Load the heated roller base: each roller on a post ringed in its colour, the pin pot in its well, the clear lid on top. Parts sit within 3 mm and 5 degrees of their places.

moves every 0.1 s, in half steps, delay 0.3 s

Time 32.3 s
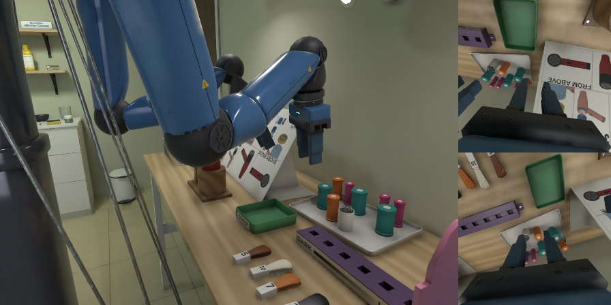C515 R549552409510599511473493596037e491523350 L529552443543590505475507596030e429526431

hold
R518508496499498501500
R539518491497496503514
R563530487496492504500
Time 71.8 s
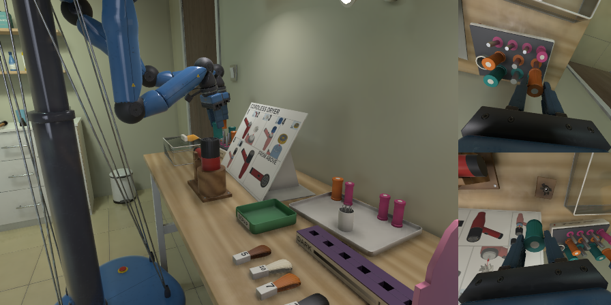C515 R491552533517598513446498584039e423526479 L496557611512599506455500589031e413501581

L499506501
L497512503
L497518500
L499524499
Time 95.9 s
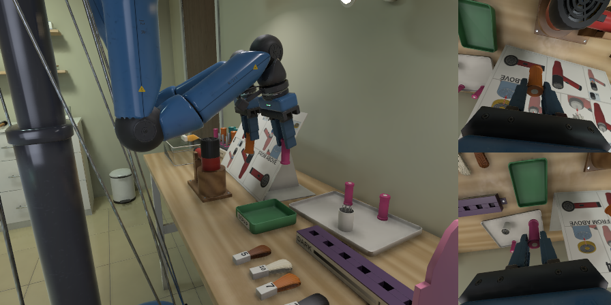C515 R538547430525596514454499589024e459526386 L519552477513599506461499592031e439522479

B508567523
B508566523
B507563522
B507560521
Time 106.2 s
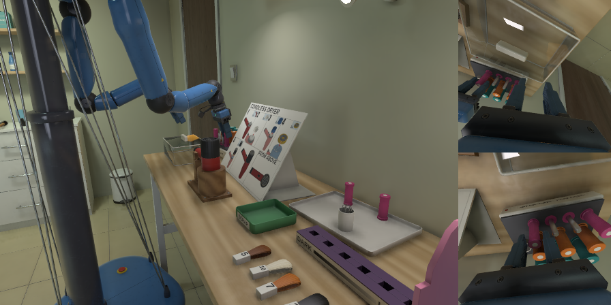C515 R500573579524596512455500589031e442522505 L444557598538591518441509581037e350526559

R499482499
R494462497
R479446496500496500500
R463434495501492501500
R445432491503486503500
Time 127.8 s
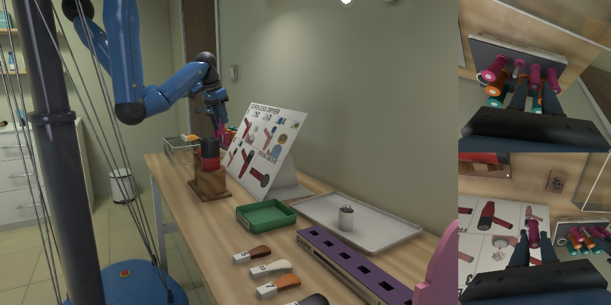C515 R496547526522596518439499580024e427526471 L490568598524596515448500585030e400515567

R497504589500506500500 L411478500503492491500
R495506593500506500500 L400494500501492490500
R495506596500508500500 L397506500501492490500
R498506596500508500500 L398512498501492490500
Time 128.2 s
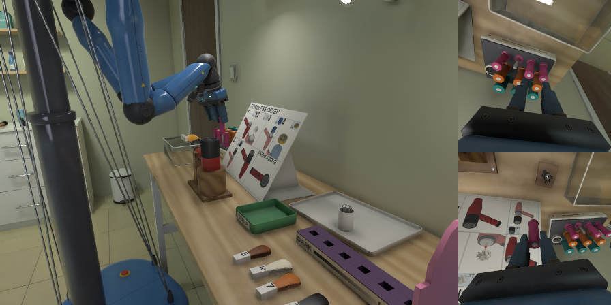C515 R496548538523596517443499582024e433526476 L481554598527595516445501584030e392519565

R498506596500508500500 L402514500501492490500
R498506596501508501500 L412512501501492490500
R498508593501508501500 L434510499
R500512589500508500500 L458506498501498499500
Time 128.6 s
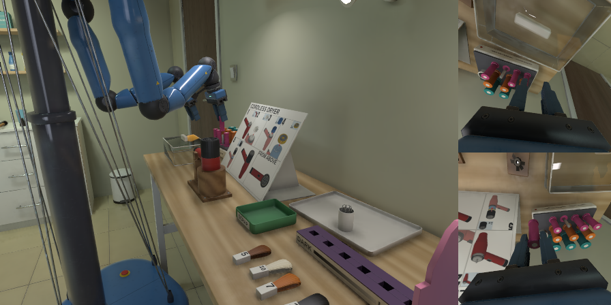C515 R496550560524596514447500585024e441524490 L459554598533592519441505580030e369525559

R499518575500506500500 L480504500
R501522557501504499500
R500526528
R500524508
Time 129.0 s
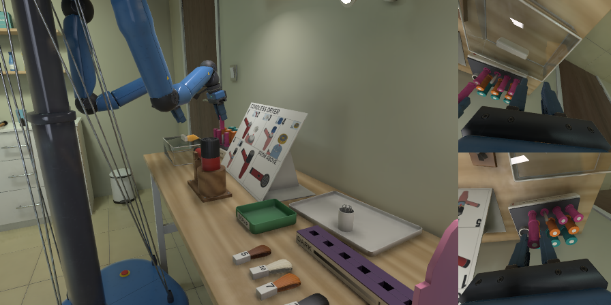C515 R496552581524596512453501588024e447519505 L444556598537590521438507578030e354526552

R499514499501500501500
hold
hold
hold
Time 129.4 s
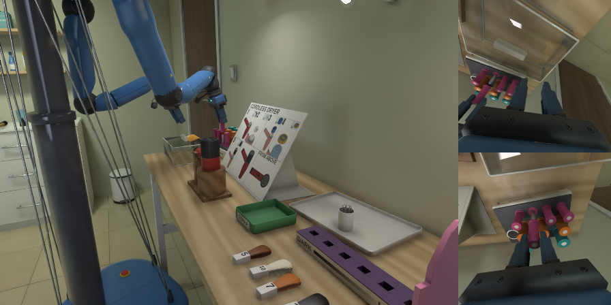C515 R496558589525596512455501589024e448517510 L443557599537591521438507578030e353526551

hold
hold
R500500500
L499498499
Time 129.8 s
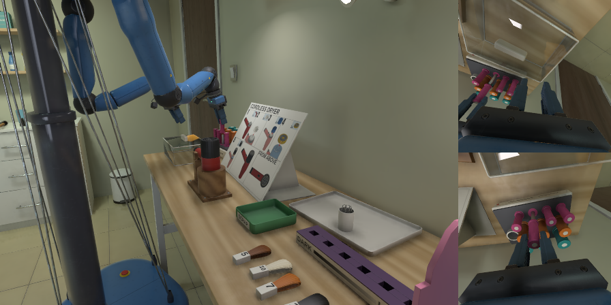C515 R495558588524596513455500589024e448517510 L443557598537591521438507578030e353526551

hold
hold
L500500500
hold
R500502500
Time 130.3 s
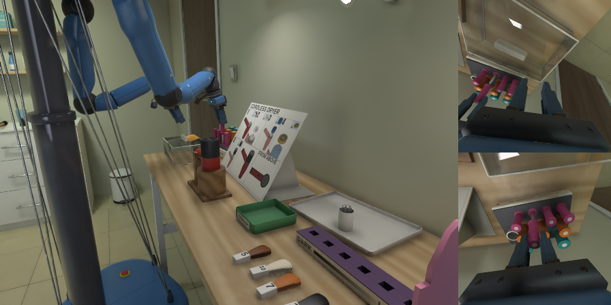C515 R495558589524596513455500589024e448517510 L443556598537591521438507578030e353526551

R501508501
R501514501
R500520500
R500528500
R499536499
R500540500
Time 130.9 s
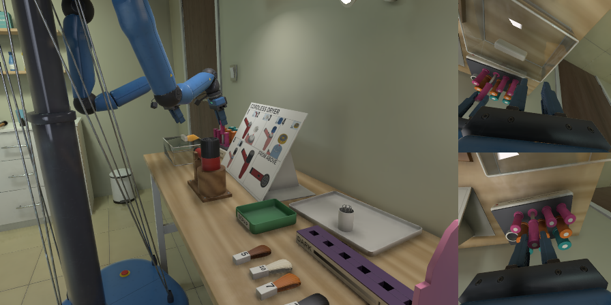C515 R496560589524596512455500589024e448517510 L443557598537591521438507578030e353526551

R500538500
R500528500
R500518500
R500510500
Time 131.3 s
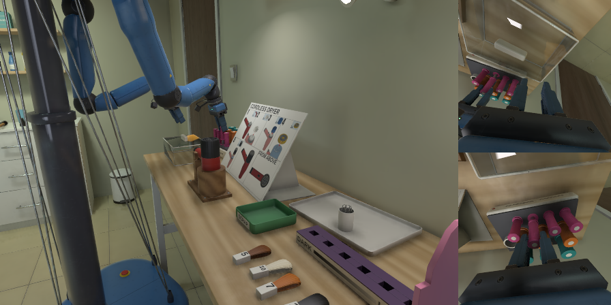C515 R496568589524596512455500589024e448518509 L443557598537591521438507578030e353526551

hold
hold
hold
R500500500500500500510
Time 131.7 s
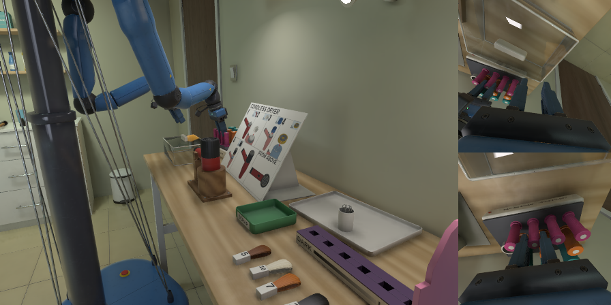C515 R496573589524596512455500589024e448518509 L443557598537591521438507578030e353526551

R500500500500500500506
hold
hold
hold
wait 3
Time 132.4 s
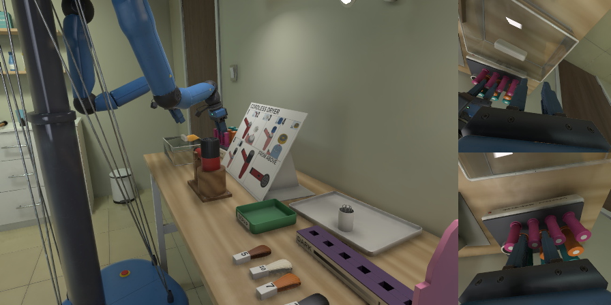C515 R496573589524596512455500589030e448518509 L443557598537591521438507578030e353526551

R499482499
R499460499
R497438494500498500500
R494424489500494500500
R488418472501482501500
R481422456503472503500
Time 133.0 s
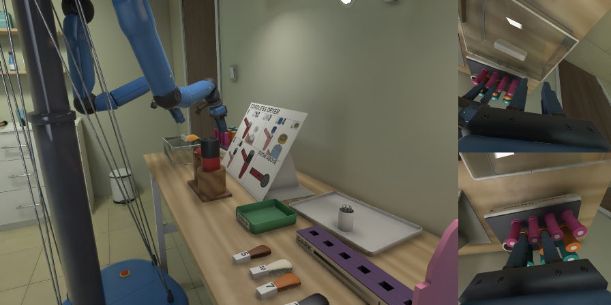C515 R496569589524596513455500589030e447518509 L443557598537591521438507578030e353526551

R475434448501470501500
R474446447501474501500
R481464456501484501500
R488480472
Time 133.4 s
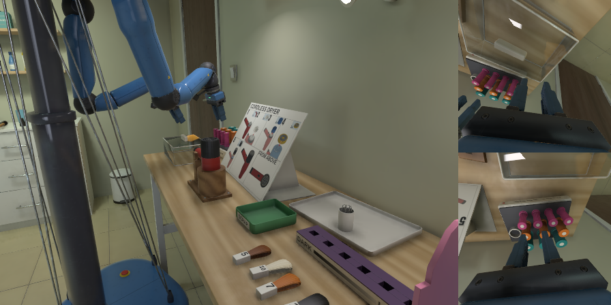C515 R493551583522596517444498583030e446520505 L443557599537591521438507578030e353526551

R494492486499498501500
hold
hold
hold
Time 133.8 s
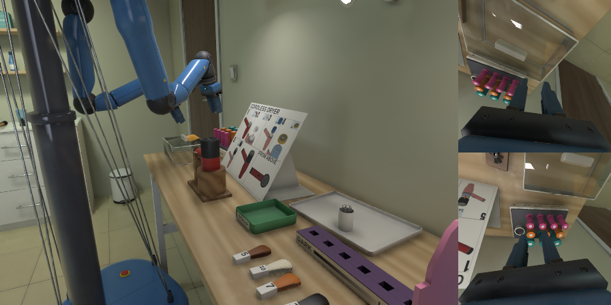C515 R489542574519596521434497575030e444522498 L443556598537591521438507578030e353526551

hold
B500496496
B499488488
B498480479
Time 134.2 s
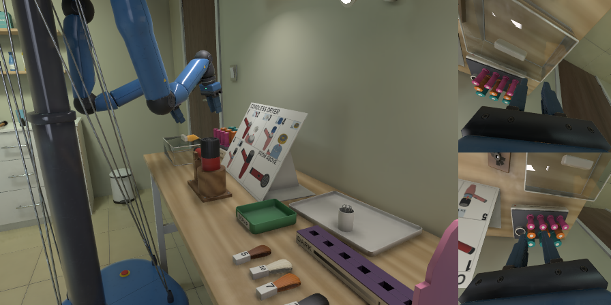C515 R489542573518596521433497574030e444522498 L443557599537591521438507578030e353526551

B497472472
B496464464
B495457458
B494453453
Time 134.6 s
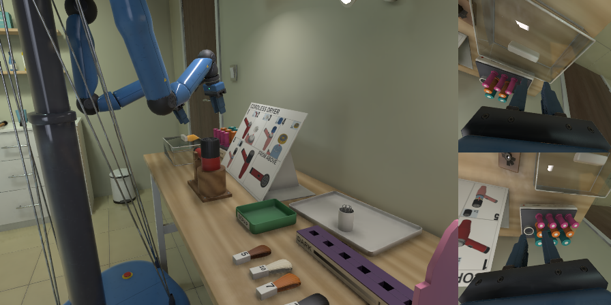C515 R495542564520596519437497578030e447522492 L451557591538590519442508581030e358526549

B493450449
B493447446
B493446445
B493446445
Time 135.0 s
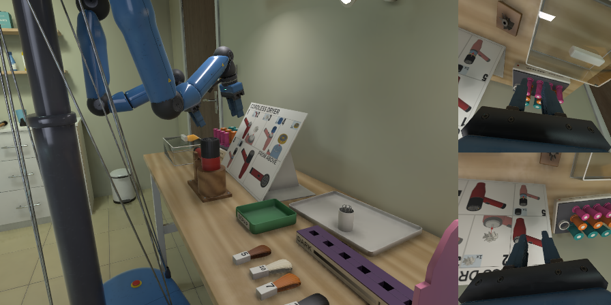C515 R512542535522596517446497584030e456522468 L471557568540591515451507587030e374526536

B493447446
B493450449
B494454453
B495459459
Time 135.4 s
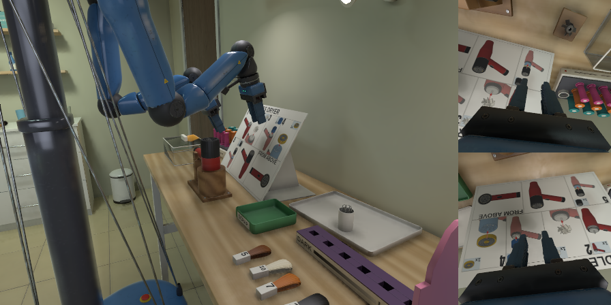C515 R531542487524596513463497593030e462522436 L497557526542591507469507595030e394526516

B496466465
B497473472
B498481480
B499489489
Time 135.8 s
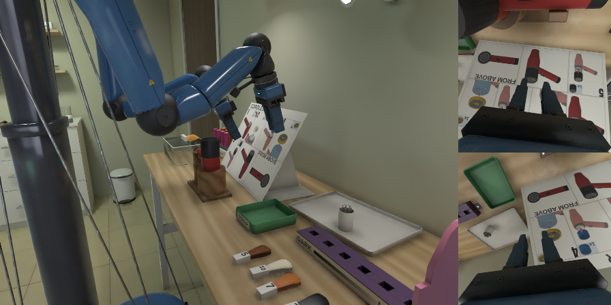C515 R538542449526596510476496597030e463522407 L510556493542591502482507598030e407526496

hold
hold
hold
hold
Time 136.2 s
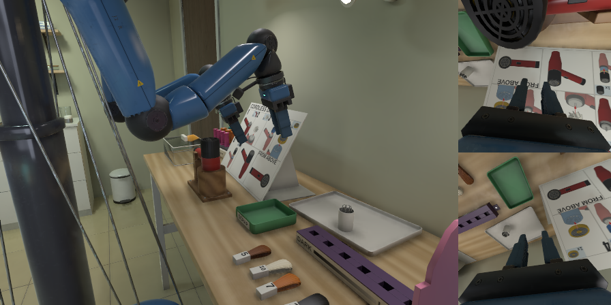C515 R539542435527596509482496598030e462522394 L514556480542591499487507599030e412526487

hold
hold
R511510489499498501500
R524522479499494504517
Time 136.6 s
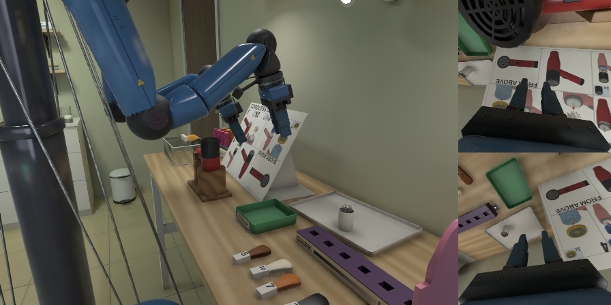C515 R539542436527596508482497598030e462522395 L513557481542591499487507599030e412526487

R538534464497492509500
R550546454494488511500
R557552447493486513500
R559554443493486513500
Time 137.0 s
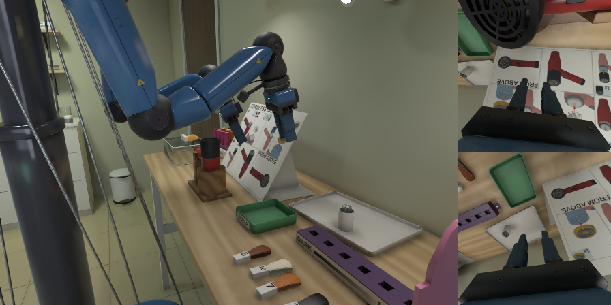C515 R543546432524597508479497598030e463522394 L513556481543591499487507599030e412526487

R557554441493484513500
R559554443493484513500
R559554443493486513500
R556554446493486510500
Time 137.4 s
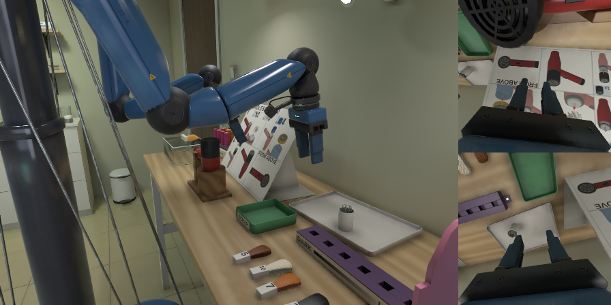C515 R554556422514599506470499595047e473519393 L514557481542591499487507599030e412526487

R548546454494488509500
R536538466496490507500
R520530480
R507522493
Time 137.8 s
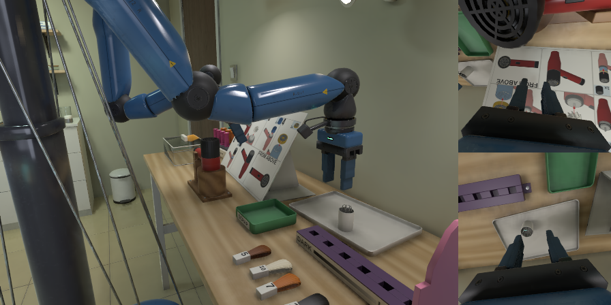C515 R567569409504600502459500591047e486512391 L514556481543591499487507599030e412526487

R500512500
hold
hold
hold
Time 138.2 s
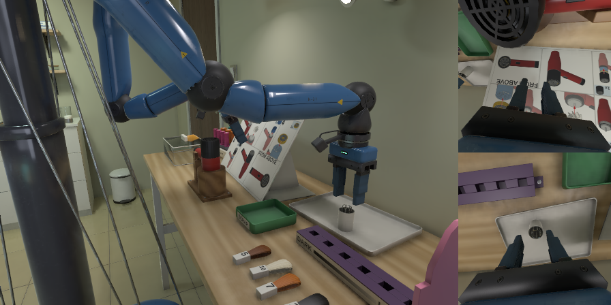C515 R572577404500600501455500589047e493508390 L514557481542591499487507599030e412526487

R500510503499500501500
R500520506
R501528504
R499536501
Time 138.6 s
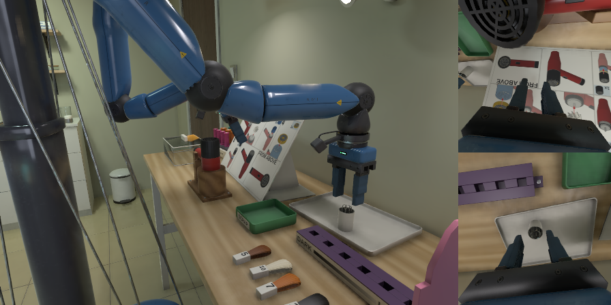C515 R572577404500600500455500589047e493508390 L514557481542591499487507599030e412526487

R497538500
R500536500500500500484
R500524500
R500512500
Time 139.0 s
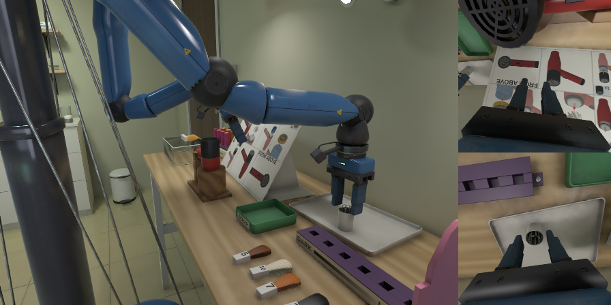C515 R572584405499600500455500589047e495506391 L514557481542591499487507599030e412526487

R500504500
hold
hold
hold
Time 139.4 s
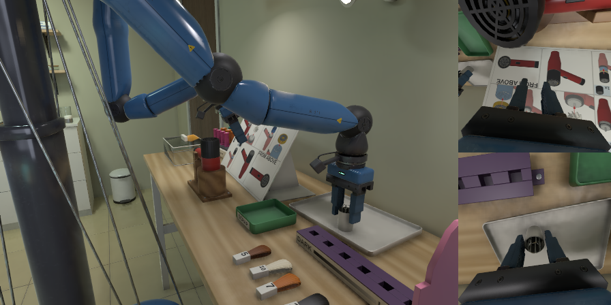C515 R572589405499600500455500589042e498504392 L514557481542591499487507599030e412526487

hold
R494482503
R486462506
R472448512503504494500
R459440519506510491500
R447434526507512490500
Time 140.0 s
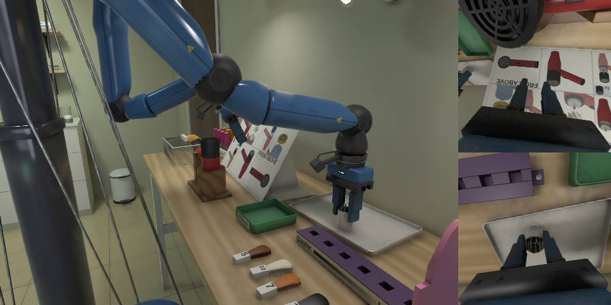C515 R571587405500600500455500589035e496505391 L514557481542591499487507599030e412526487

R440428530508512489500
R435428532508514489500
R431430533508514489500
R431430533508514489500
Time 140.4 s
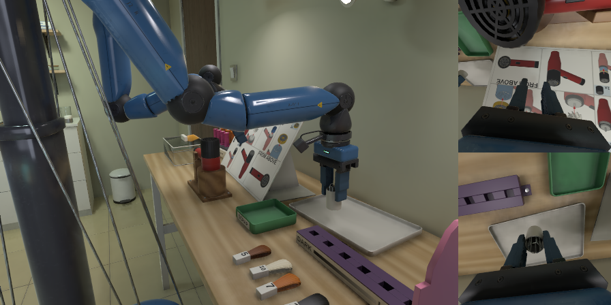C515 R563574409506600503460500592035e482515390 L514557481542591499487507599030e412526487

R431430533510514487500
R431434533510514487500
R435438532508514489500
R448448525506510494500
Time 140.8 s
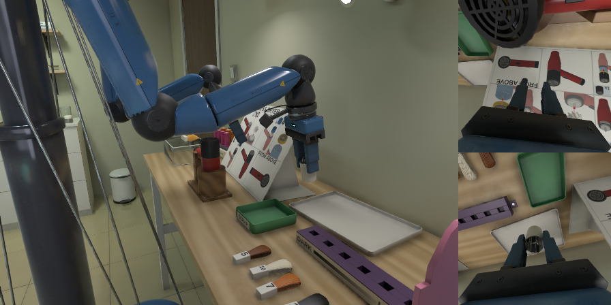C515 R549558416517598508470497595035e465522389 L514557481542591499487507599030e412526487

R465464516503504497500
R482482510
R493494504
hold
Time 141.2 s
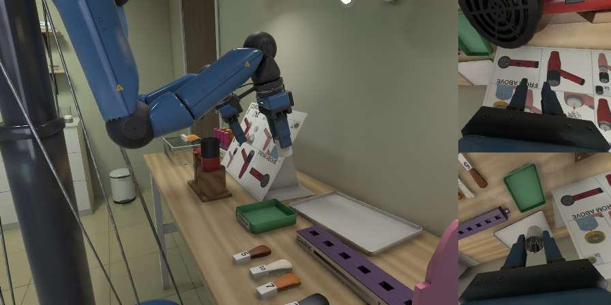C515 R535545423526596512479494598035e454525388 L513556481543591499487507599030e412526487

hold
hold
B500503502
B501510509
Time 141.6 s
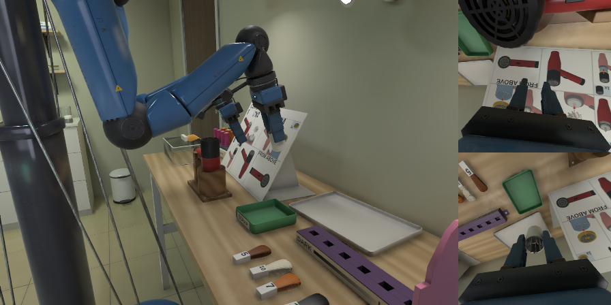C515 R532542424527596512479494598035e453525388 L514557481542591499487507599030e412526487

B501519518
B501528526
B501536533
B502543540
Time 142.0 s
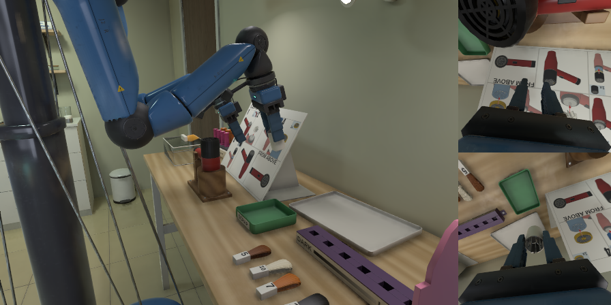C515 R532542428526596513477493597035e454525390 L512556485542591500485506599030e411526489

B502549546
B501553550
B501556553
B501558555
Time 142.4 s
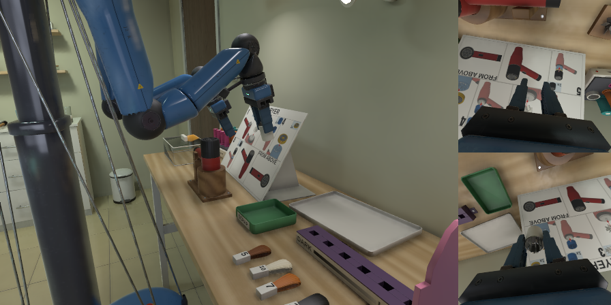C515 R529542455525596515469493595035e455525410 L504557509542591504476507597030e403526504

B501558555
B501557554
B502554551
B501550547
